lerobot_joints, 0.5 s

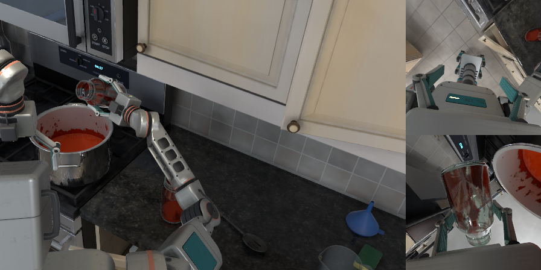R joints 68 31 -40 82 -127 40 -72, 832 -164 1274, 81 58 -5, -33 39 -86, 95. L joints 144 10 -88 82 -88 134 -149, 343 11 1368, 0 0 -100, 0 -100 0, 144. Torso joints 310. Camera -500 -203 2115, 77 -21 -60, -18 -98 10
{"right_j1.pos": 68.0, "right_j2.pos": 30.7, "right_j3.pos": -40.3, "right_j4.pos": 81.8, "right_j5.pos": -126.7, "right_j6.pos": 40.1, "right_j7.pos": -72.0, "right_grip.pos": 66, "left_j1.pos": 143.5, "left_j2.pos": 9.9, "left_j3.pos": -88.2, "left_j4.pos": 81.8, "left_j5.pos": -87.7, "left_j6.pos": 133.6, "left_j7.pos": -149.1, "left_grip.pos": 100, "t1.pos": 309.7}

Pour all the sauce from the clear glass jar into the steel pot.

{"right_j1.pos": 61.9, "right_j2.pos": 31.5, "right_j3.pos": -31.0, "right_j4.pos": 91.7, "right_j5.pos": -135.6, "right_j6.pos": 50.8, "right_j7.pos": -40.0, "right_grip.pos": 52, "left_j1.pos": 143.5, "left_j2.pos": 9.9, "left_j3.pos": -88.1, "left_j4.pos": 81.8, "left_j5.pos": -87.7, "left_j6.pos": 133.6, "left_j7.pos": -149.0, "left_grip.pos": 100, "t1.pos": 309.8}
